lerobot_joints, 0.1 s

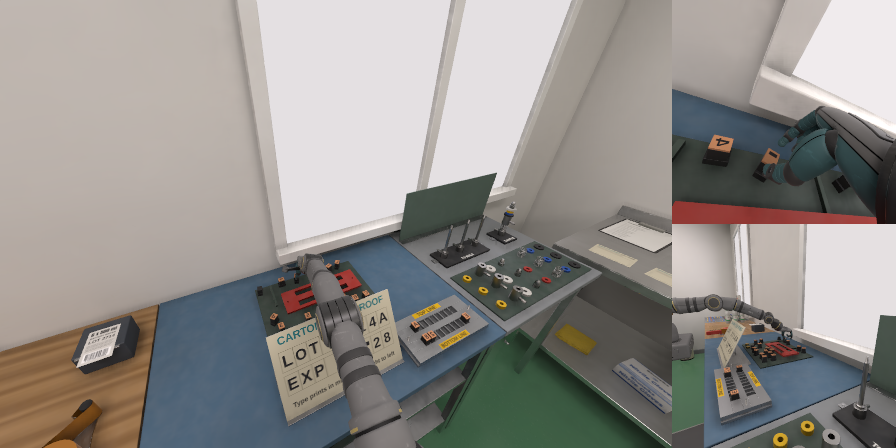R joints 8 75 -4 39 21 19 5, 762 -75 57, 26 24 -93, 90 -40 15, 17, tips 12 18 105, 13 60 106, 6 36 62. Torso joints 587. Base. Head -26 31. Camera 21 119 742, 77 -38 -52, -45 -90 0
{"j1.pos": 7.6, "j2.pos": 74.8, "j3.pos": -4.4, "j4.pos": 38.5, "j5.pos": 21.5, "j6.pos": 18.5, "j7.pos": 4.9, "grip.pos": 21, "thumb_x.pos": 12.4, "thumb_y.pos": 18.2, "thumb_z.pos": 104.6, "index_x.pos": 12.6, "index_y.pos": 59.8, "index_z.pos": 105.8, "middle_x.pos": 5.5, "middle_y.pos": 36.1, "middle_z.pos": 61.7, "t1.pos": 586.5, "forward.pos": 0.0, "left.pos": 0.0, "turn_left.pos": 0.0, "pan.pos": -26.4, "tilt.pos": 31.3}

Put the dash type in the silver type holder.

{"j1.pos": 7.5, "j2.pos": 78.3, "j3.pos": -4.6, "j4.pos": 35.2, "j5.pos": 21.4, "j6.pos": 18.2, "j7.pos": 5.3, "grip.pos": 12, "thumb_x.pos": 12.4, "thumb_y.pos": 24.2, "thumb_z.pos": 104.6, "index_x.pos": 12.6, "index_y.pos": 52.8, "index_z.pos": 105.8, "middle_x.pos": 5.5, "middle_y.pos": 36.2, "middle_z.pos": 61.6, "t1.pos": 586.6, "forward.pos": 0.0, "left.pos": 0.0, "turn_left.pos": 0.0, "pan.pos": -26.4, "tilt.pos": 31.3}
